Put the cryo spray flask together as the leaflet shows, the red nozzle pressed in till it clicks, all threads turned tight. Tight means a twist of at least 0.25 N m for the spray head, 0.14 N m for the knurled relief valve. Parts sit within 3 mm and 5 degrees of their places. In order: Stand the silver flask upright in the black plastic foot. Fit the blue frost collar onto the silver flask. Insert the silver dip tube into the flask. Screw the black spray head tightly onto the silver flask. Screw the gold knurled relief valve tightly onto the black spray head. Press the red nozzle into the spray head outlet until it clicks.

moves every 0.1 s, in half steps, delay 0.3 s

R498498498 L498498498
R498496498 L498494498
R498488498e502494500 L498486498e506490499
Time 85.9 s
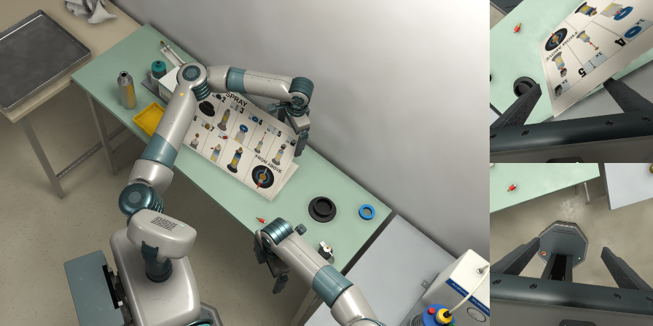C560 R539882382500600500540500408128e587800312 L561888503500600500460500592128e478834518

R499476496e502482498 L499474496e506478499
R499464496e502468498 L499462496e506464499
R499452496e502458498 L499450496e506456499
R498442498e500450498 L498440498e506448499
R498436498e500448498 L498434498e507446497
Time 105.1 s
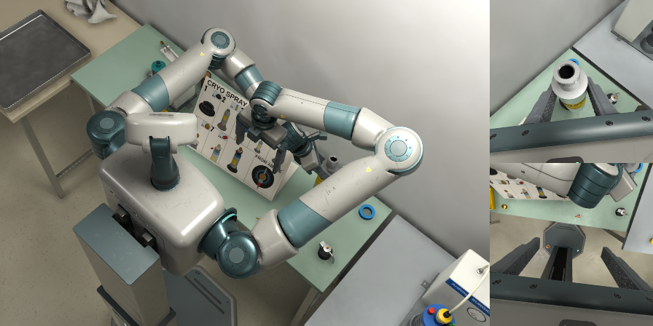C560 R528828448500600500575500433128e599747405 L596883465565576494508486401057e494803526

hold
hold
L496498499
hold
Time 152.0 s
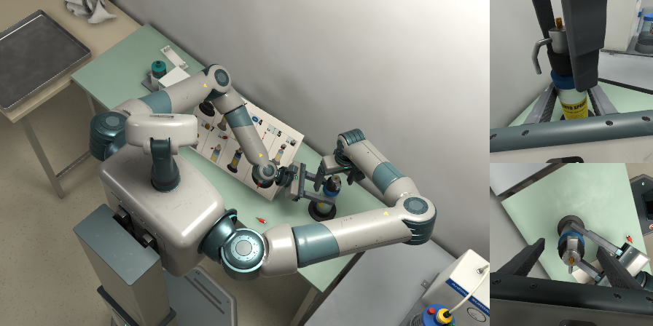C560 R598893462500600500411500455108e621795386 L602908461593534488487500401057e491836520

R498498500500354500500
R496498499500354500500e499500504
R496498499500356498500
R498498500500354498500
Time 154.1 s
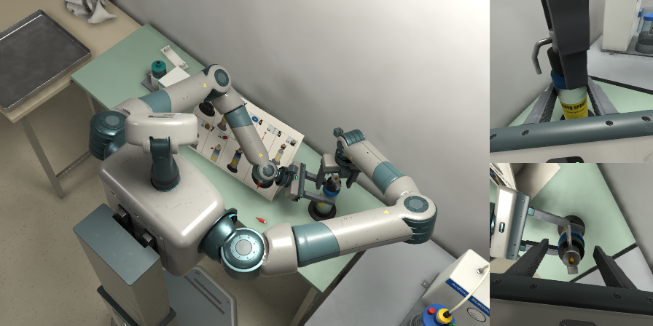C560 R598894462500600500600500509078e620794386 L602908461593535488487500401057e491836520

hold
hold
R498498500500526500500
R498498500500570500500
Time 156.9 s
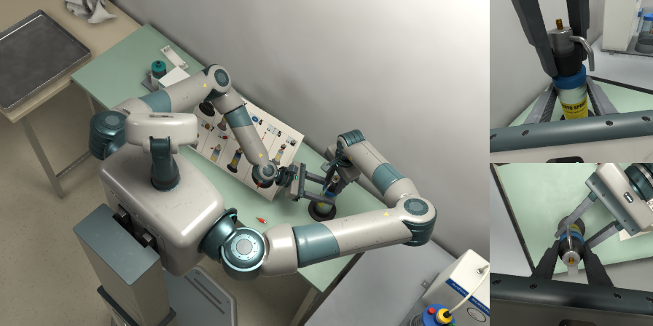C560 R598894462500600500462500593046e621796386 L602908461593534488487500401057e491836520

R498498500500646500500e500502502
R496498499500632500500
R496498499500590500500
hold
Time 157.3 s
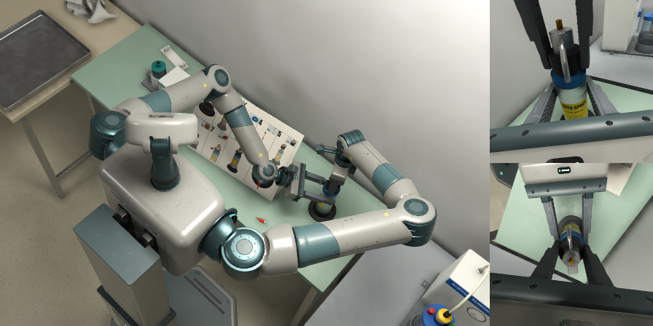C560 R598894462500600500554500584046e621796386 L602908461593535488487500401057e491836520

hold
hold
R498496500500502500500
hold
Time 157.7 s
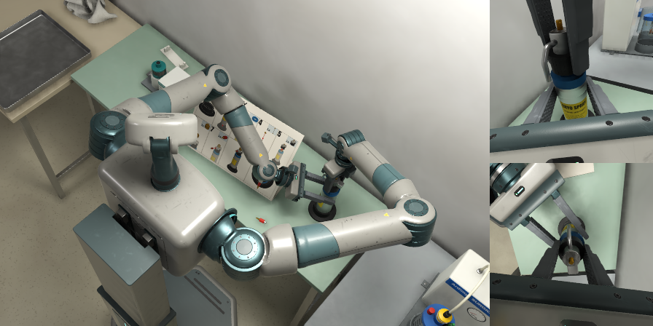C560 R598894462500600500581500558046e621796385 L602908461593535488487500401057e491836520

R498496500500500500540
R496496499500500500540
R496496499500500500540
R496496499500500500540
R496498499500500500540
R498498500500500500522
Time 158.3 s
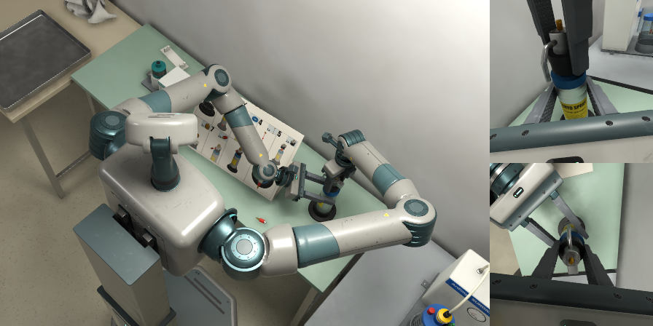C560 R598894462500600500582500557058e621796385 L602908461593535488487500401057e491836520

hold
hold
R496498499
R496498499500468500500
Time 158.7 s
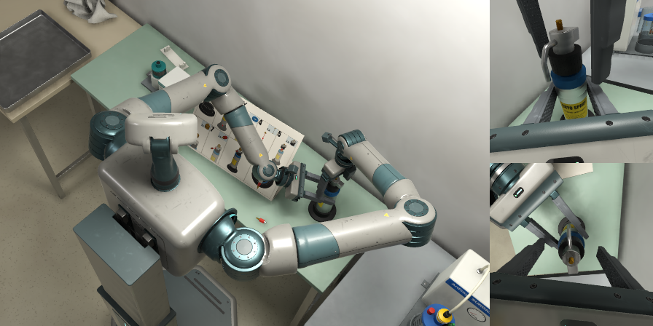C560 R598894462500600500582500557108e621796385 L602908461593535488487500401057e491836520

R496498499500424500500
R496498499500386500500e499500504
R496498499500368498500
R496498499500362498500e499496506
R496498499500360500500
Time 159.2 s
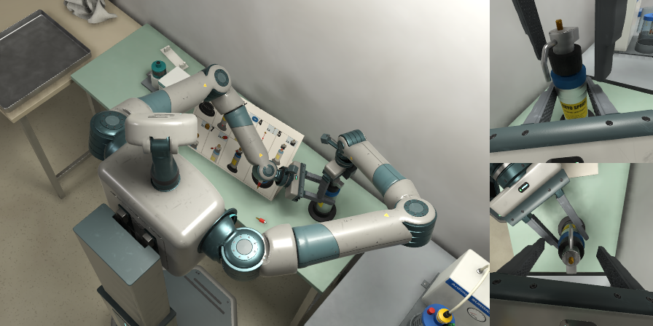C560 R598894462500600500572500570108e621797385 L602908461593535488487500401057e491836520

R498498500500360500500
R498500500500358500500e497498504
R498498500502358500500
R496496501502358500500
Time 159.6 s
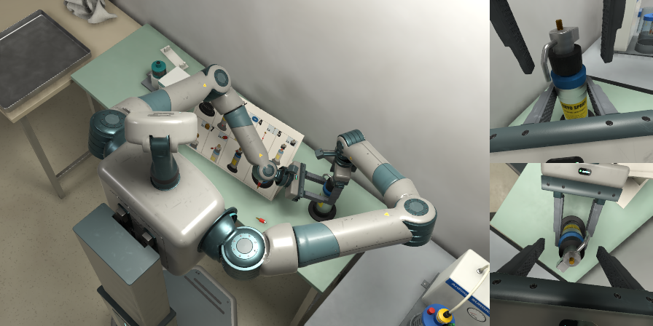C560 R598894462500600500503500600108e621796386 L602908461593534488487500401057e491836519

R496494501500360500500e500496502
R496498499500360500500
R498500500500360500500
R498500500500360500500e499502504
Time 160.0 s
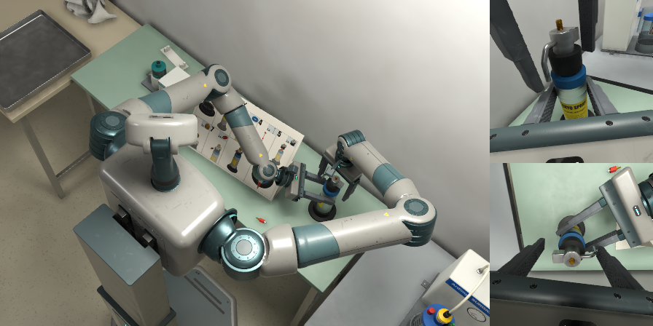C560 R598894462500600500422500562108e621796385 L602908461593535488488500401057e491836520

R498498500500360500500
R496496499500360500500e499498504
R496498499500358500500
R496498499500360500500e499498504
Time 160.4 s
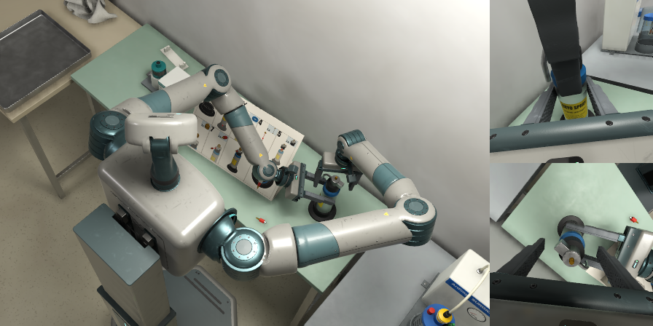C560 R598894462500600500401500487108e621795386 L602908461593535488487500401057e491836519

R496498499500392500500
R498498500500436500500
hold
hold
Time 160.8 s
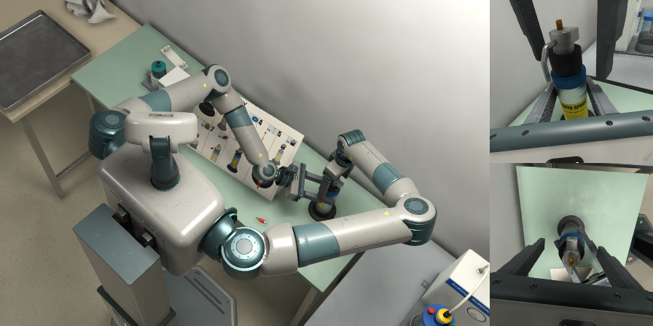C560 R598894462500600500434500425108e621795386 L602908461593535488487500401057e491836519

hold
hold
R496498499500500500460
R496498499500500500460
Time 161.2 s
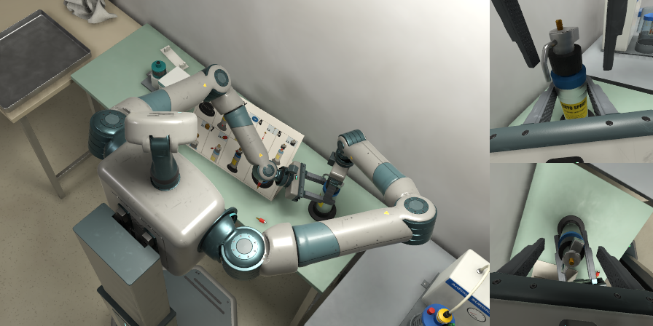C560 R598894462500600500457500410108e621795386 L602908461593535488487500401057e491836519

R496498499500500500460
R496496499500500498465
hold
hold
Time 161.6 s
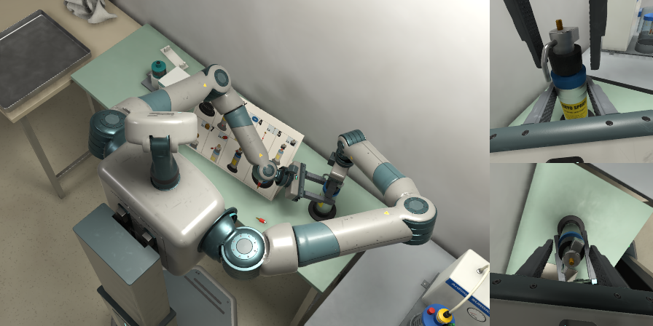C560 R598894462499600500457500410067e621795386 L602908461593535488487500401057e491836519

R498496500500514500500
R498496500500554500500
R498498500500596500500e500502502
R496498499500624498500
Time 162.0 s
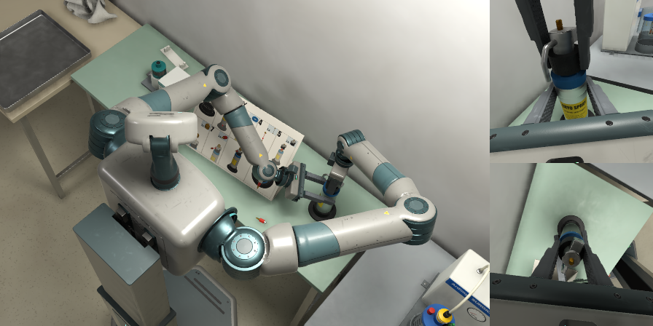C560 R598894462500600500457500410046e621795386 L602908461593534488487500401057e491836519

R496498499500636498500
R496498499500640498500e499504504
R498498500500642500500
R498498500500642500500e497500506
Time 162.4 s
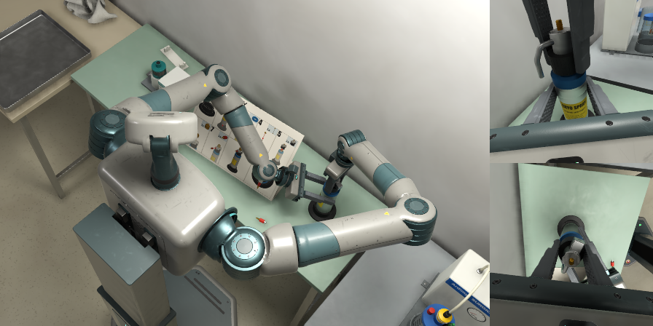C560 R598894462499600500423500436046e621795386 L602908461593535488487500401057e491836519

R498498500498642500500
R498498500498640500500
R498498500498640500500
R498498500498640500500e499504508
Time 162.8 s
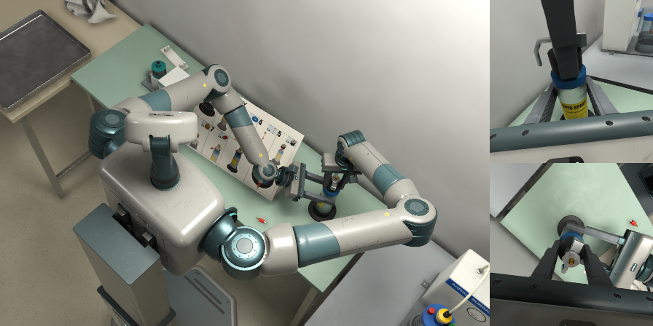C560 R598894462499600501401499512046e621796385 L602908461593535488487500401057e491836519

R498498500498642500500
R498498500500642500500e499500506
R498498500500642500500
R498498500500642500500
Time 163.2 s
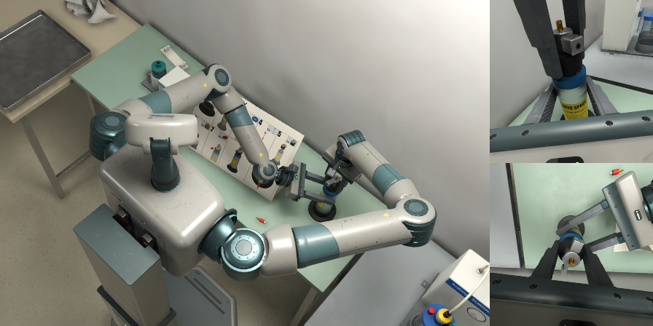C560 R598894462500600501440499580046e621796385 L602908461593535488487499401057e491836520

R498498500500642502500e499502504
R498498500500640502500
R498498500500628502500
R496498499500586500500
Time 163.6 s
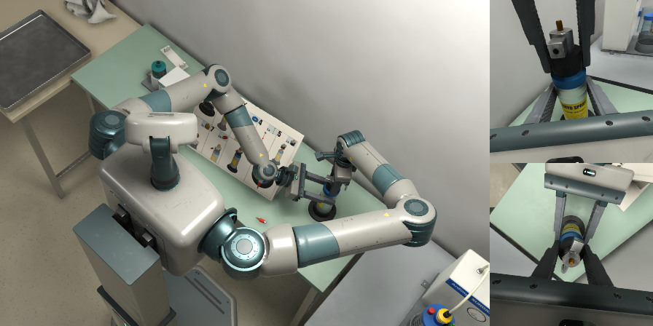C560 R598894462500600501517499599046e621796385 L602908461593535488487500401057e491836519

R496498499500546500500
hold
hold
hold
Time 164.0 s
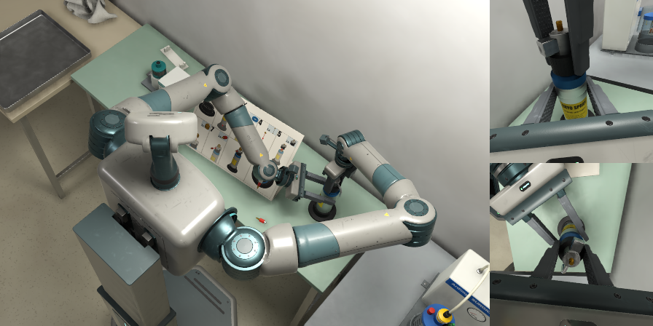C560 R598894462500600500578500563046e621797385 L602908461593535488487500401057e491836519

R498496500500500502540
R498496500500500502540
R496496499500500500540
R496498499500500500526
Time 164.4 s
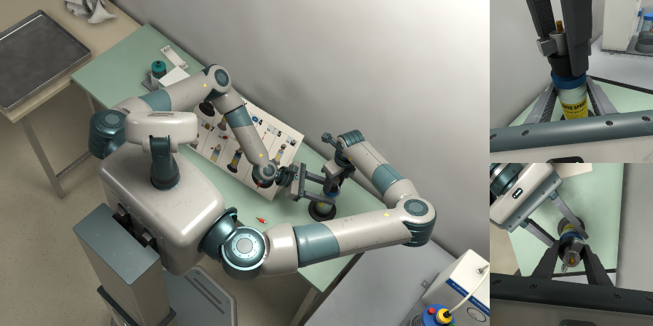C560 R598894462500600500582499557046e621797386 L602908461593535488487500401057e491836519

hold
hold
R496498499500498500500
R496498499500466500500
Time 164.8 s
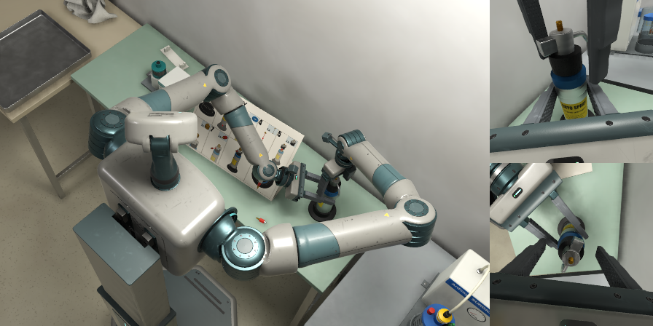C560 R598894462500600500582500557108e621797385 L602908461593535488487500401057e491836519

R496498499500420500500
R496498499500382500500e499500504
R498498500500364500500
R498498500500356500500
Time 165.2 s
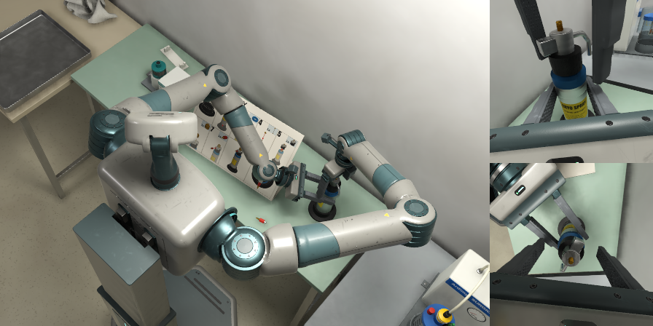C560 R598894462500600500576500565108e621797385 L602908461593535488487500401057e491836519

R496498499502354500500e499496506 Le500500500
R496498499502354500500
R496496499502354498500
R496498499500354498500
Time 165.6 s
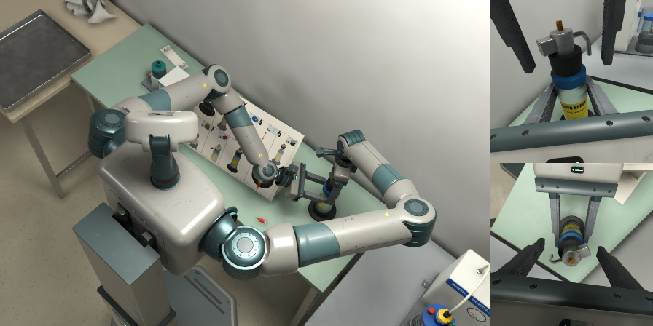C560 R598894462500600500510500600108e621797386 L602908461593535488487500401057e491836519

R498498500500354500500e499498506 Le500502500
R498498500500354500500
R498498500500354500500
R496498499500354500500e499500504
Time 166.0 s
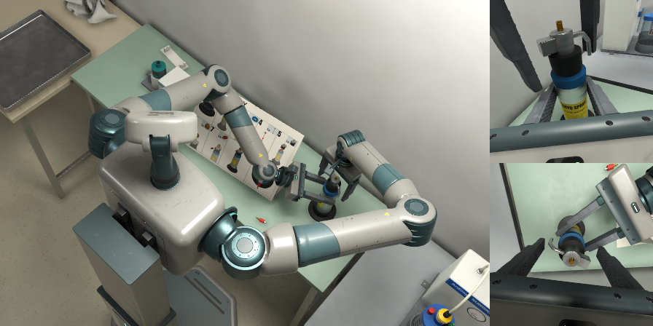C560 R598894462500600500432500573108e621796386 L602908461593535488487500401057e491836519

R496498499500354500500
R496498499500354500500e497496506
R496498499500354500500
R498498500500354500500
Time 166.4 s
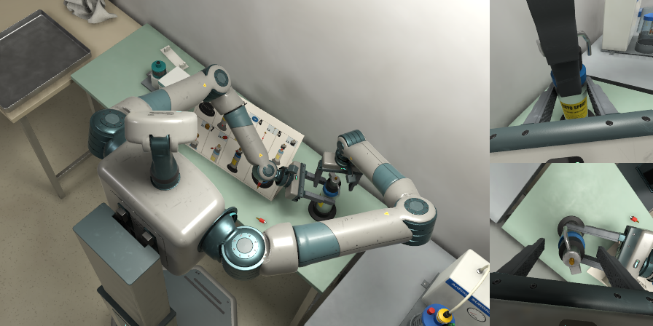C560 R598894462500600500400500498108e621796386 L602908461593534488487500401057e491836519

R498494502500356500500e499498504
R496496499500356500500
R496498499500354500500e499496504
R496500499500354500500
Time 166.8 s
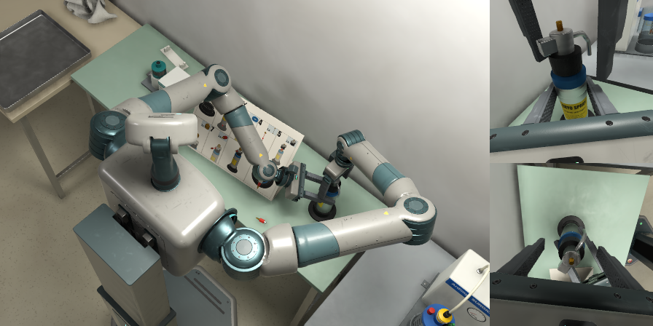C560 R598894462500600500435500424108e621795386 L602908461593535488488500401057e491836520

R498498500500354500500
R498498500500354500500e499500504
R498498500500354500500
R496498499500354500500
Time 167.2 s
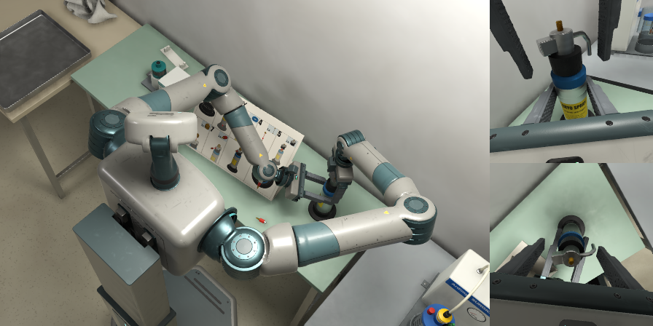C560 R598894462500600500514500401108e621795386 L602908461593535488488500401057e491836519

R496498499500354500500e497496510
R496498499500354500500
R498496500500376498500
R498496500500420498500
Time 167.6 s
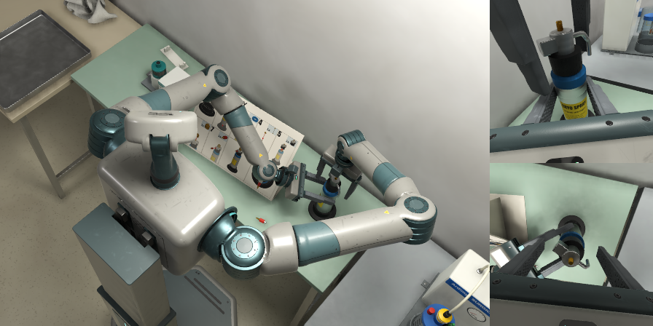C560 R598894462500600500583500445108e621795386 L602908461593535488487500401057e491836519

hold
R498498500500488500500
hold
hold
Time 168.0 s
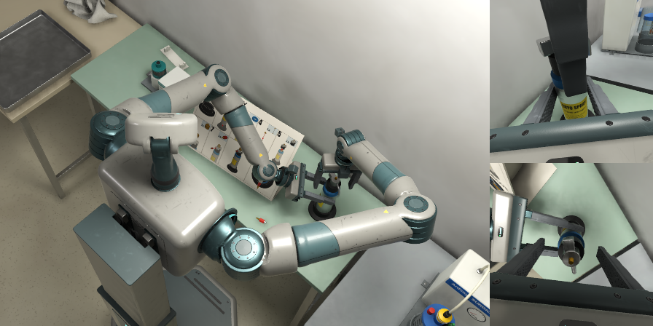C560 R598894462500600500600500507108e620794386 L602908461593535488488500401057e491836520

R496498499
R496498499500500500460
R496498499500500500460
R496498499500500500460
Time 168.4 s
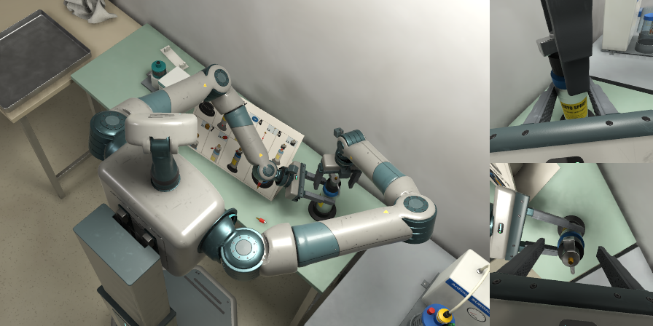C560 R598894462500600500600500508108e620794386 L602908461593535488488500401057e491836520

R496498499500500500465
hold
hold
R498498500500506500500
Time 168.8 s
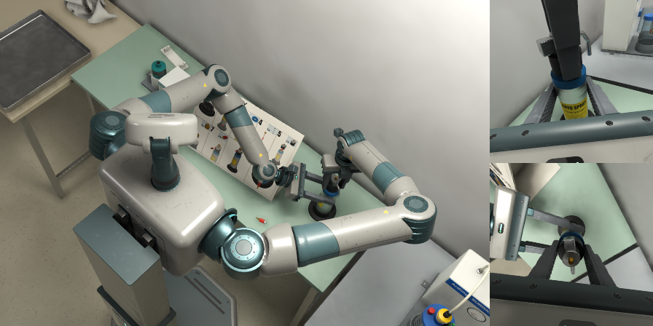C560 R598894462500600500600500508046e620794386 L602908461593535488487500401057e491836520

R498498500500544500500
R498498500500590500500
R498498500500624500500e500502502
R498498500500640500500
R498498500500646500500
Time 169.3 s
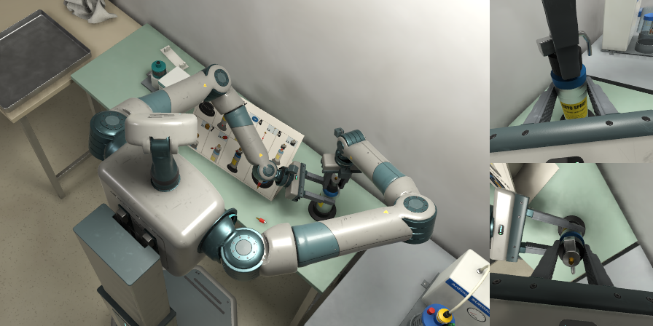C560 R598894462500600500600500502046e620794386 L602908461593535488487500401057e491836520

R498498500498650500500
R498498500498650500500e499504504
R496498499498650500500
R496498497498650500500e499500504
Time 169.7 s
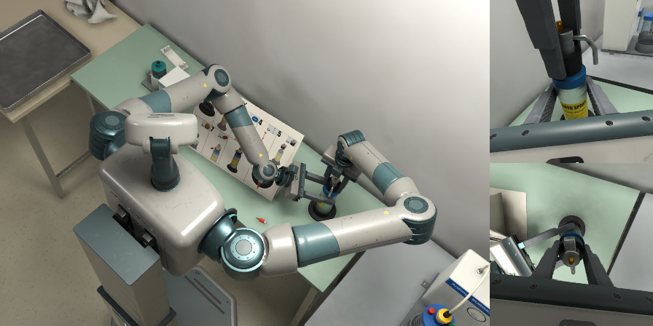C560 R598894462500600500567501425046e621795386 L602908461593535488487500401057e491836520

R496498497498650500500
R496498499500650500500e499502504
R496498499500650500500
R496498499500648500500e499502504
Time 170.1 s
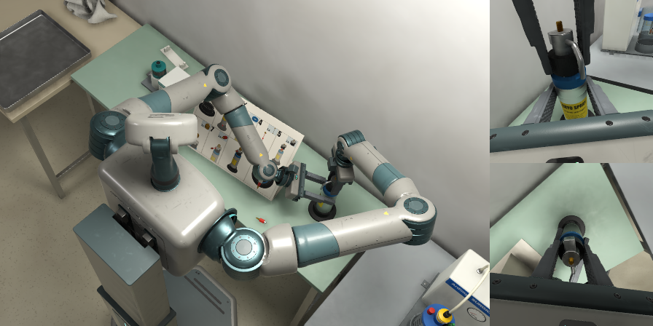C560 R598894462500600500486500401046e621795386 L602908461593535488487500401057e491836519

R498498500500648502500
R498498500500650502500e499502504
R498498500500650502500
R496498499500650500500
